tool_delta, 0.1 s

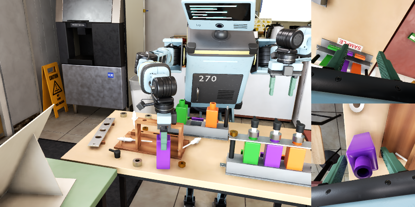R 29 471 894, 0 100 0, 1 0 100, 74. L 493 325 1027, 0 100 0, 99 0 -12, 62. Base. Camera 576, 0 34 94, 100 0 0

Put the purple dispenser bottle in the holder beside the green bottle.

R500500500500500500473 L500500500 B500500500
